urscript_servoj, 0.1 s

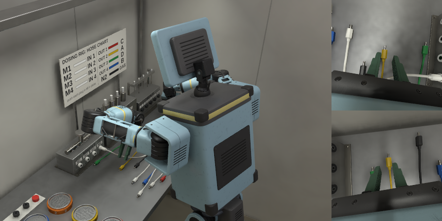R joints 95 44 -99 82 56 -82 109, 577 -400 68, 21 -46 -86, -90 -43 0, 27. L joints 104 21 -113 105 -92 97 8, 379 167 68, -11 49 -86, 97 23 0, 27. Torso joints 488. Base. Camera -768 1066 1218, 59 -62 -51, -70 -71 4
servoj([1.6665, 0.7743, -1.7307, 1.4230, 0.9789, -1.4389, 1.9045]) # right
rq_move(192) # right
servoj([1.8235, 0.3644, -1.9774, 1.8306, -1.6082, 1.7002, 0.1346]) # left
rq_move(192) # left
set_torso([0.488])
set_base([0.000, 0.000, 0.0000])

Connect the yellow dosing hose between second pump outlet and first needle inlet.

servoj([1.6489, 0.7354, -1.7534, 1.3426, 0.9937, -1.4330, 1.9714]) # right
servoj([1.7873, 0.3730, -1.9842, 1.7926, -1.6036, 1.6811, 0.1892]) # left
set_base([0.000, 0.000, 0.0002])
